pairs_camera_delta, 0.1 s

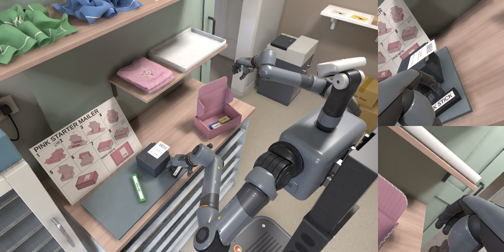R 267 -277 1465, -15 55 82, -56 -73 39, 31, tips 17 23 124, 26 70 125, 6 70 125, -15 70 121. L -35 208 1267, -2 72 70, 89 33 -31, 62, tips 17 -8 124, 27 -86 124, 6 -87 124, -16 -87 121. Base. Camera 1933, 0 -71 -71

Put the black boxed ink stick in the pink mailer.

R: position x=+0 y=+0 z=+0 rotation rx=+0.1 ry=-0.1 rz=-0.1 thumb thumb_x=+0 thumb_y=+0 thumb_z=+0 index index_x=+0 index_y=+0 index_z=+1 middle middle_x=+0 middle_y=+0 middle_z=+0 ring ring_x=+0 ring_y=+0 ring_z=+0 | L: position x=+0 y=+0 z=+0 grip=-1 thumb thumb_x=+0 thumb_y=-1 thumb_z=+0 index index_x=+0 index_y=+2 index_z=+0 middle middle_x=+0 middle_y=+2 middle_z=+0 ring ring_x=+0 ring_y=+0 ring_z=+0 | base forward=+0 left=+0 turn_left=+0.0
